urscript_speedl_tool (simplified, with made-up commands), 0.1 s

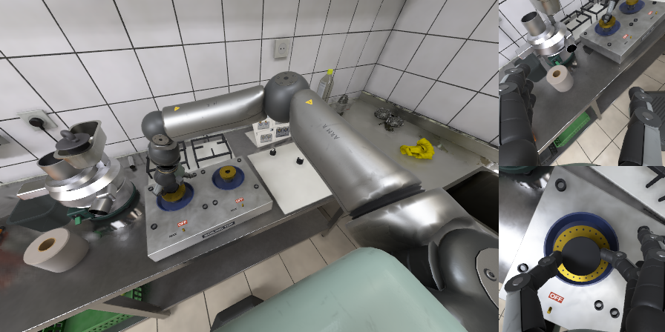R -292 496 387, -31 93 22, 53 -2 85, 46, tips 0 -34 144, 23 79 145, 0 30 146, -23 84 143. L -526 313 -64, 13 51 85, 90 30 -32, 126, tips 0 76 145, 23 -74 147, 0 -74 147, -23 -74 147. Base. Head -24 45. Camera 1472, 0 71 71, 100 0 0

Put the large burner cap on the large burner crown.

right: speedl(in_tool([-0.010, 0.002, 0.021, 0.00, 0.00, 0.00]), a=5)
right: rq_move(192)
right: set_thumb([0.000, 0.000, 0.000])
right: set_index([0.000, 0.000, 0.000])
right: set_middle([0.000, 0.000, 0.000])
right: set_ring([0.000, 0.000, 0.000])
left: speedl(in_tool([0.000, 0.000, 0.000, 0.00, 0.00, 0.00]), a=5)
left: rq_move(0)
left: set_thumb([0.000, 0.000, 0.000])
left: set_index([0.000, 0.000, 0.000])
left: set_middle([0.000, 0.000, 0.000])
left: set_ring([0.000, 0.000, 0.000])
set_base([0.000, 0.000, 0.00])
set_head([0.00, 0.00])
